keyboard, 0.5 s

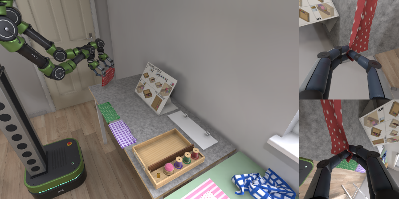R -399 654 1353, 63 76 -14, 75 -65 -16, 0, tips 0 -7 144, 12 5 146, -12 6 145. L -359 654 1543, 63 77 -13, -75 64 16, 0, tips 0 7 144, 12 -7 145, -12 -6 146. Base. Camera 837, 0 56 83, 100 0 0

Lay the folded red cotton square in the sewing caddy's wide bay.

R> d1 L> d1 f1 B 73 -80 -11.0
